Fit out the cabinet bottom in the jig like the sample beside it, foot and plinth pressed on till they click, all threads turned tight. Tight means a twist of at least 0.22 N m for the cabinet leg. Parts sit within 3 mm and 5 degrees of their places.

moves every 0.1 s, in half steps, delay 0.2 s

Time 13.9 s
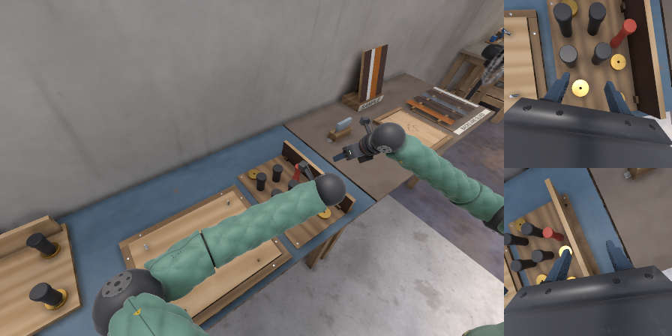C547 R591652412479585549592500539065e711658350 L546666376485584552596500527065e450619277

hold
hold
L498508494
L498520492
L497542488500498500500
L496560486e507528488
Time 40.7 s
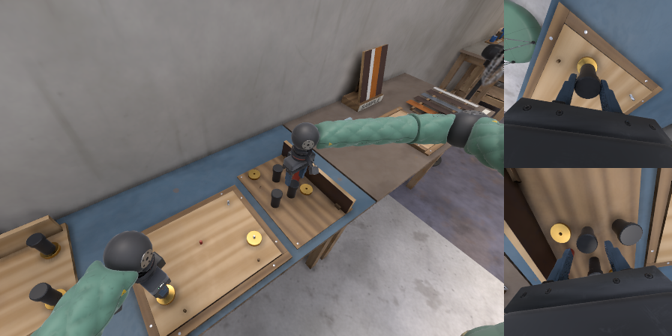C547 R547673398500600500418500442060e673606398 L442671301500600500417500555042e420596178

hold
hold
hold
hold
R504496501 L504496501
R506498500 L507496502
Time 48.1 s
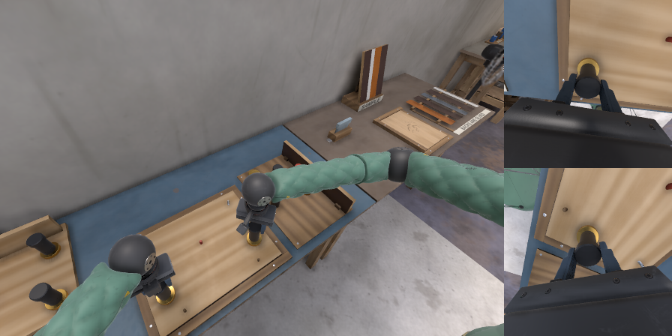C547 R508676347500600500406500533042e628635384 L443676302500600500591500541042e419594180

R503498497501606502500 L501498498500612500500
R503498497501608502500 L501498498500614500500
R503496497501608502500e492558453 L501498498500614500500
R503496497501608502500 L501498498500612500500
R501496498500608500500 L501498498500612500500e497496513
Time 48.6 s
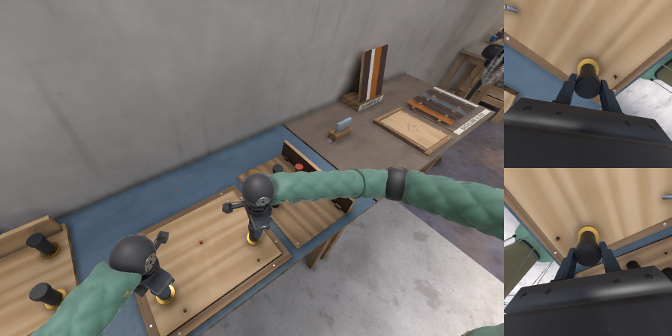C547 R508676347500600500475500597042e628649375 L443676302500600500583500444042e419591181

R501496498500608500500 L501498498500614500500
R501496498500608500500e481558435 L501498498500614500500
R501496498501608502500 L501498498501612502500
R501496498501608502500e484530463 L501498498501612502500e497492513
R501496498500608500500e489504490 L501498498500612500500
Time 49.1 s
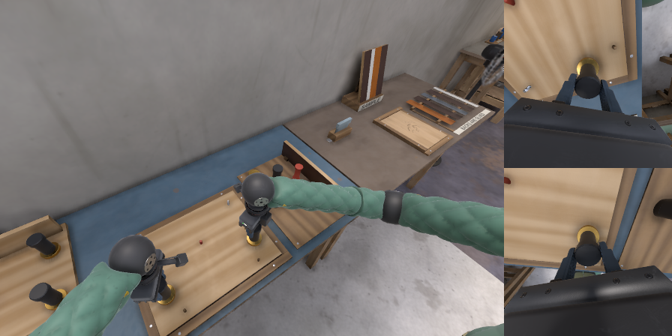C547 R508676347500600500566500575042e626664360 L443676301500600500496500400042e418589181

R502496499498606501500e492496500 L502498499500612500500
R502496499500606500500e492498500 L502498499500612500500
R502496499500608500500e492498502 L502498499500614500500
R502496499501608502500e492498502 L502498499500612500500
R502496499501608502500e492496502 L502498499500592500500
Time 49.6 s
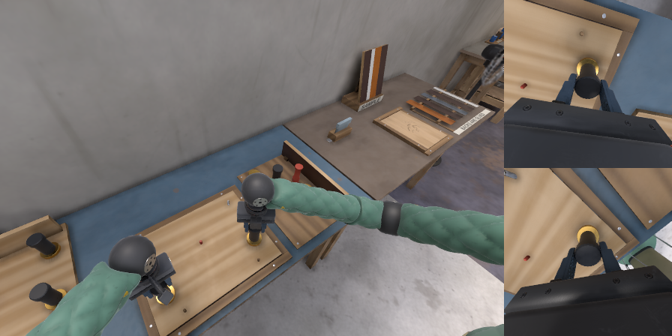C547 R508676347500600500599500488042e625668355 L443676301500600500413500450042e418586182

R502496499500612500500e492496500 L502498499500550500500
R502496499500596500500e492496500 L502498499500514500500
R502496499501554502500
R502496499500518500500
hold
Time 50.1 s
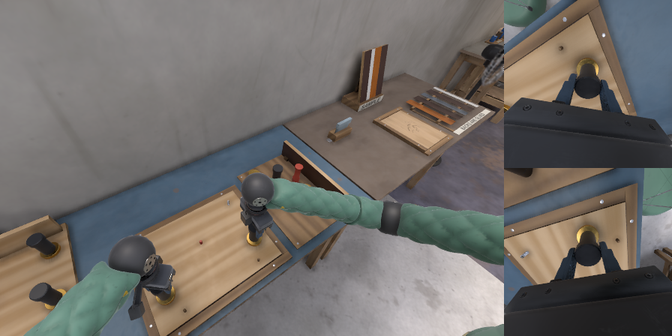C547 R508676347500600500547500412042e625668355 L443676301500600500401500511042e417585183

hold
R502496499501500502510 L502498499500500500510
hold
hold
hold
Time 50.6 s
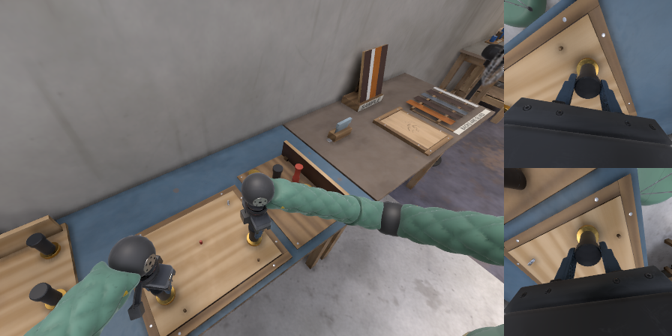C547 R508676347500600500540500408050e625668355 L443676301500600500401500511046e417585183

R504498499500482500500 L504496499500482500500
R504498499500440500500 L504496499500440500500
R504496501500402500500 L502496501500402500500
R504496501500388500500 L502496501501388502500
R504498499500388500500 L504496499500386500500
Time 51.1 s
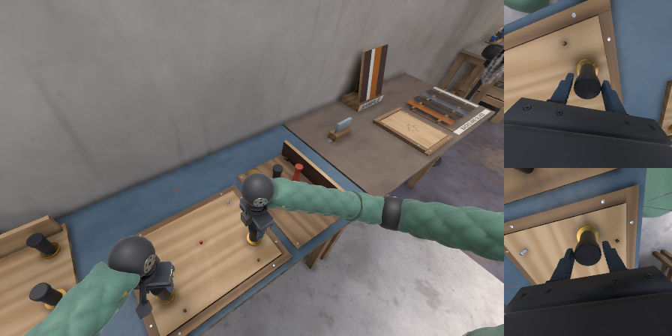C547 R508676347500600500564500423052e626666359 L442676301500600500402500482052e418585183

R504498499500388500500 L503496497500386500500e500506506
R502496499500384500500 L501498498500382500500
R502496499500384500500 L502496499501384502500
R502496499498384501500 L504498499500382500500
R504496499498384501500 L502496501500382500500
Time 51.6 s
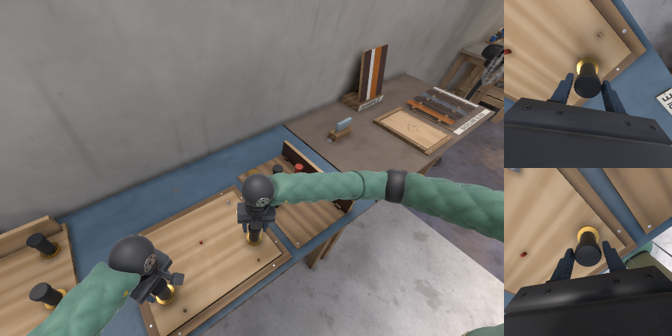C547 R508676347500600501599500516052e628649375 L442676301500600500465500406052e418587182

R504496499498384501500 L502496499500382500500
R502496499500388500500 L502496499500386500500e500508508
R502496499500388500500 L503496497500384500500
R502496499500384500500e489458521 L504496499501384502500
R504498499498386501500 L504498499501384502500
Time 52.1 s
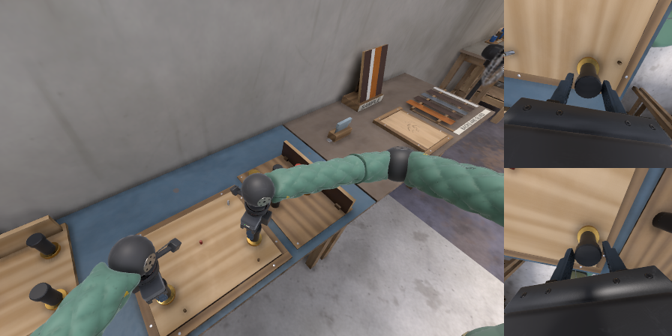C547 R508676347500600501536499593052e628634385 L442676301500600500565500424052e419590181

R502496499498384501500 L502496499500384500500
R502496499500384500500 L502496499500382500500e500510508
R502498499500384500500 L502498499500384500500
R504498499500386500500 L502496499500384500500
R504496499500386500500 L504496499500384500500
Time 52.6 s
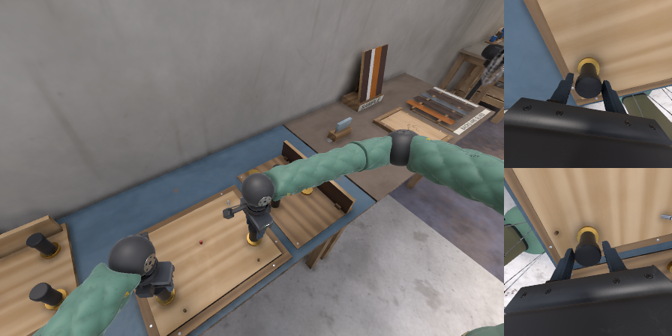C547 R508676347500600501438500578052e626621392 L442676301500600500598500518052e419592180

R504496499498386501500 L504496499501384502500
R502496499498384501500 L504496499501384502500e501510510
R502496499500386500500 L504498499500384500500
R502496499500386500500 L502496501500384500500
R504498499500404500500 L502498499500402500500
